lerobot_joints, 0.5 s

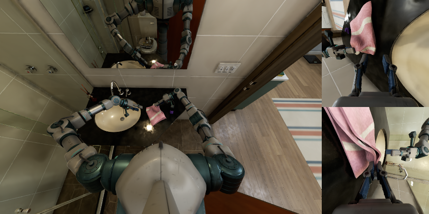R joints 51 6 -50 36 111 -85 -13, 516 42 938, -36 87 -35, -13 33 94, 5. L joints 62 59 -85 99 108 -46 31, 469 188 959, 9 -65 -75, -10 75 -66, 39. Torso joints 487. Base. Head 0 62. Camera 54 3 1771, 47 0 -88, 0 -100 0
{"right_j1.pos": 51.4, "right_j2.pos": 5.7, "right_j3.pos": -49.7, "right_j4.pos": 35.9, "right_j5.pos": 110.8, "right_j6.pos": -85.4, "right_j7.pos": -12.9, "right_grip.pos": 5, "left_j1.pos": 62.3, "left_j2.pos": 58.8, "left_j3.pos": -84.9, "left_j4.pos": 99.3, "left_j5.pos": 108.1, "left_j6.pos": -45.9, "left_j7.pos": 30.9, "left_grip.pos": 41, "t1.pos": 486.6, "forward.pos": 0.0, "left.pos": 0.0, "turn_left.pos": 0.0, "pan.pos": 0.0, "tilt.pos": 61.9}

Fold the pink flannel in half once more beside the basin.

{"right_j1.pos": 51.5, "right_j2.pos": 5.5, "right_j3.pos": -49.6, "right_j4.pos": 35.7, "right_j5.pos": 110.9, "right_j6.pos": -85.9, "right_j7.pos": -13.2, "right_grip.pos": 0, "left_j1.pos": 63.9, "left_j2.pos": 59.7, "left_j3.pos": -86.3, "left_j4.pos": 99.8, "left_j5.pos": 108.7, "left_j6.pos": -46.1, "left_j7.pos": 31.0, "left_grip.pos": 41, "t1.pos": 485.6, "forward.pos": -0.1, "left.pos": 0.0, "turn_left.pos": 0.0, "pan.pos": 0.1, "tilt.pos": 61.9}
